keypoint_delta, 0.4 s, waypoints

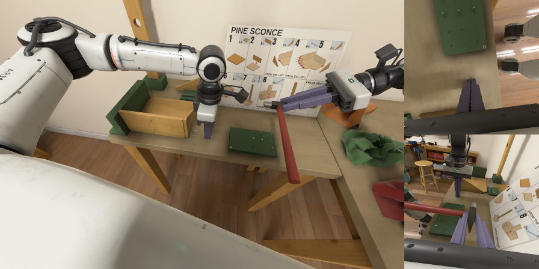R 274 291 352, -85 50 15, 18 0 98, 21. L 21 401 312, 0 100 0, -19 0 -98, 1. Base. Head 20 52. Camera 413, 0 79 62, 100 0 0

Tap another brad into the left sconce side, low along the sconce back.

R461513477504498518497499479 L464469510494501507492501498 B500500500 E499500
